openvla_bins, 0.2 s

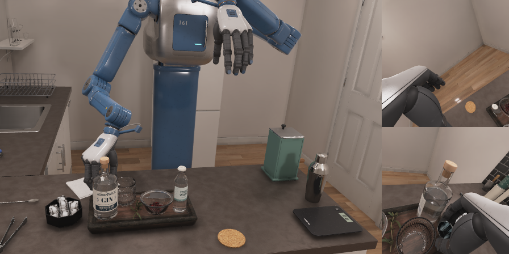R -327 223 1302, 7 96 26, -60 25 -76, 33, tips 22 39 177, 34 93 178, 9 93 178, -15 61 79, -31 59 72. L 111 -216 1161, -7 93 36, -23 -36 90, 136, tips 21 15 175, 30 -149 177, 6 -149 178, -18 -150 173, -40 -147 146. Camera 797, 7 -93 -35

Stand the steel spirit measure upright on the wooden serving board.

127 130 129 128 128 128 34 128 128 128 128 128 128 128 128 128 128 128 128 128 128 128 128 128 128 128 128 128 255 128 128 128 128 128 128 128 128 128 128 128 128 128 128 128
